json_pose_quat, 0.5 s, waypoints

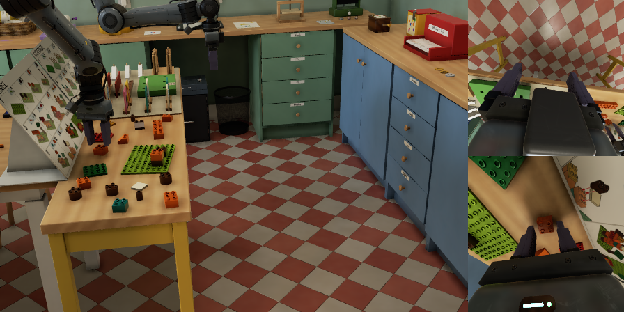R 124 -316 801, 0 0 -100, -93 37 0, 43. L 495 170 894, 0 0 -100, 0 -100 0, 94. Base. Camera 416 -1845 1389, 6 91 -40, 100 -9 -4
{"right": {"position": [0.124, -0.316, 0.801], "rotation": [0.001, -0.563, 0.826, -0.001], "gripper": 0.043}, "left": {"position": [0.495, 0.170, 0.894], "rotation": [0.000, 1.000, 0.000, 0.000], "gripper": 0.094}, "base": [0.000, 0.000, 0.000]}

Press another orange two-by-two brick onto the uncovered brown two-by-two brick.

{"right": {"position": [0.124, -0.316, 0.778], "rotation": [0.001, -0.559, 0.829, -0.001]}, "left": {"position": [0.495, 0.171, 0.894]}}
